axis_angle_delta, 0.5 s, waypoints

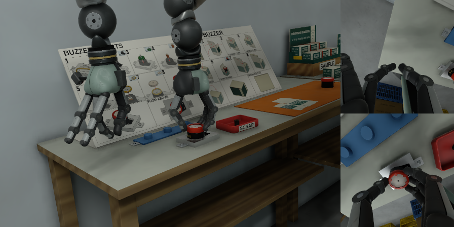R 444 -6 47, 0 -1 -100, -67 -74 0, 42, tips 0 -28 144, 23 23 145, 0 32 147, -23 24 146. L 503 228 95, -1 0 -100, -1 -100 0, 4, tips 0 12 145, 23 -101 130, 0 -10 147, -23 -101 131. Base. Camera -58 764 318, 58 -78 -25, -81 -58 -9

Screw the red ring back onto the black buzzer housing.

right position: 0.2 -0.1 -0.1; rotation: 0.01 0.00 -1.00 60.5; gripper: 2.8; thumb: 0.0 1.1 -0.3; index: 0.0 -0.1 0.0; middle: 0.0 -1.5 -0.3; ring: 0.0 -0.3 -0.1
left position: 0.0 0.0 0.0; thumb: 0.0 0.0 0.0; index: 0.0 -0.1 -0.1; middle: 0.0 0.0 0.0; ring: 0.0 -0.2 -0.2
base: 0.0 0.0 0.0
